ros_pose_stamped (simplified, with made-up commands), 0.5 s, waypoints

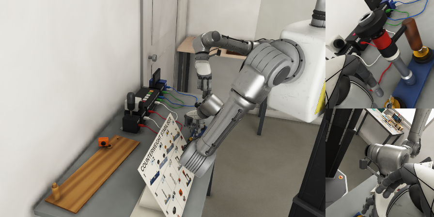R 502 -8 1087, 0 0 -100, -76 65 0, 69, tips 12 8 134, 26 93 135, 7 94 135, -11 43 71. L 483 63 899, 0 -1 -100, -100 6 0, 11, tips 15 -31 134, 17 -69 135, 7 -47 81, -11 -43 72. Base. Camera -338 1028 1703, 65 -59 -48, -66 -75 3
right_pose: {position: {x: 0.5024, y: -0.0083, z: 1.0867}, orientation: {x: -0.421, y: 0.907, z: 0.000, w: 0.002}}
right_gripper: {position: 0.0694}
right_thumb: {thumb_x: 0.0116, thumb_y: 0.0080, thumb_z: 0.1339}
right_index: {index_x: 0.0258, index_y: 0.0934, index_z: 0.1355}
right_middle: {middle_x: 0.0070, middle_y: 0.0940, middle_z: 0.1353}
right_ring: {ring_x: -0.0107, ring_y: 0.0434, ring_z: 0.0712}
left_pose: {position: {x: 0.4832, y: 0.0626, z: 0.8993}, orientation: {x: 0.687, y: -0.727, z: 0.003, w: 0.003}}
left_gripper: {position: 0.0112}
left_thumb: {thumb_x: 0.0153, thumb_y: -0.0307, thumb_z: 0.1343}
left_index: {index_x: 0.0167, index_y: -0.0694, index_z: 0.1351}
left_middle: {middle_x: 0.0069, middle_y: -0.0468, middle_z: 0.0806}
left_ring: {ring_x: -0.0108, ring_y: -0.0433, ring_z: 0.0717}
base: {forward: 0.0000, left: 0.0000, turn_left: 0.000}

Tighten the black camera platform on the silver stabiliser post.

right_pose: {position: {x: 0.5125, y: -0.0015, z: 1.0591}, orientation: {x: -0.665, y: 0.747, z: -0.003, w: -0.001}}
right_gripper: {position: 0.0699}
right_thumb: {thumb_x: 0.0117, thumb_y: 0.0074, thumb_z: 0.1339}
right_index: {index_x: 0.0259, index_y: 0.0935, index_z: 0.1355}
right_middle: {middle_x: 0.0070, middle_y: 0.0936, middle_z: 0.1353}
right_ring: {ring_x: -0.0107, ring_y: 0.0430, ring_z: 0.0715}
left_pose: {position: {x: 0.4831, y: 0.0630, z: 0.8994}, orientation: {x: 0.686, y: -0.728, z: 0.003, w: 0.002}}
left_gripper: {position: 0.0114}
left_thumb: {thumb_x: 0.0151, thumb_y: -0.0307, thumb_z: 0.1342}
left_index: {index_x: 0.0165, index_y: -0.0699, index_z: 0.1352}
left_middle: {middle_x: 0.0060, middle_y: -0.0467, middle_z: 0.0801}
left_ring: {ring_x: -0.0105, ring_y: -0.0434, ring_z: 0.0714}
base: {forward: 0.0000, left: -0.0001, turn_left: 0.000}
